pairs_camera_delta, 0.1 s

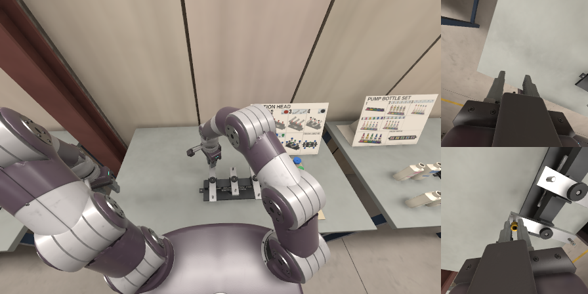R -42 79 775, 0 63 78, 57 64 -52, 15. L -430 171 625, 0 63 78, 94 -27 21, 40. Base. Camera 783, 0 -63 -78

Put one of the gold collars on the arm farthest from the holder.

R: position x=-1 y=+4 z=+5 rotation rx=+0.0 ry=+0.0 rz=+0.0 grip=-6 | L: position x=-1 y=+0 z=+1 rotation rx=+0.0 ry=+0.0 rz=+0.0 | base forward=+0 left=+0 turn_left=+0.0
